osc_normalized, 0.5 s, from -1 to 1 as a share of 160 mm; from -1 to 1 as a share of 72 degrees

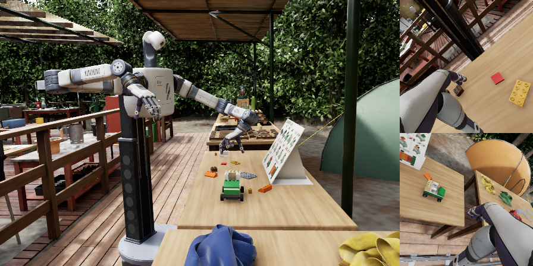R 360 -452 356, 0 0 -100, 100 0 0, 96, tips 15 -12 123, 21 106 124, 4 106 125, -13 107 122, -28 104 102. L 481 140 98, 0 0 -100, 94 33 0, 96, tips 15 13 123, 24 -106 124, 6 -106 125, -10 -40 66, -21 -39 60. Base. Camera 1135 -1437 468, -47 87 -15, 88 47 -4

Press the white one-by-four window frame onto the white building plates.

[0.000, 0.000, 0.000, 0.000, 0.000, 0.000, -1.00, 0.000, 0.000, 0.000, 0.000, 0.000, 0.000, 0.000, 0.000, 0.000, 0.000, 0.000, 0.000, 0.000, 0.000, 0.000, 0.000, 0.000, 0.000, 0.000, 0.000, 0.000, -0.68, 0.000, 0.000, 0.000, -0.042, 0.003, -0.003, -0.004, 0.328, -0.162, 0.000, 0.000, 0.000, 0.000, 0.000, 0.000, -0.001, 0.003, 0.000]
